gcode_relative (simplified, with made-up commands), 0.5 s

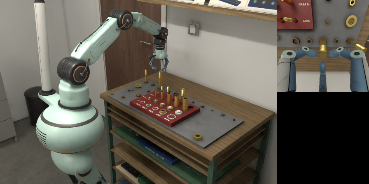R 631 54 963, 1 0 -100, 50 87 0, 36, tips 0 -26 133, 22 13 133, -23 13 133. Base. Camera -628 -1214 1681, 58 69 -44, 76 -65 -3

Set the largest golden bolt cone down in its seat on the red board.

G91 G1 X-0.1 Y0.9 Z-24.0 A0.0 B0.0 C0.0 S34.6
M100 (thumb) 0.0 3.3 0.1
M100 (index) -2.2 -0.9 0.1
M100 (middle) 2.7 -1.4 0.1
